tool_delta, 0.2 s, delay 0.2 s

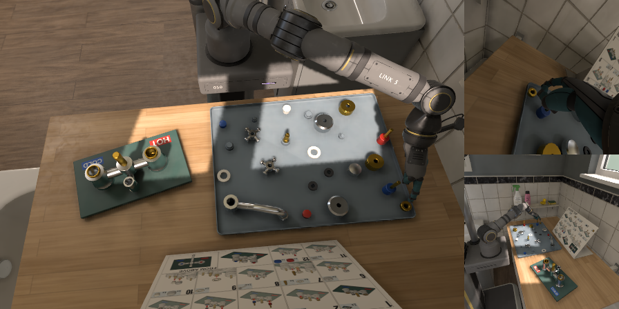R 413 707 249, 17 98 -5, -29 0 -96, 0, tips 28 66 80, 24 92 102, 5 33 54. Base. Camera 1600, -3 91 41, 100 3 0

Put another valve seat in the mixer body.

R500502510497486490500t500500500i500500500m500500500 B500500500
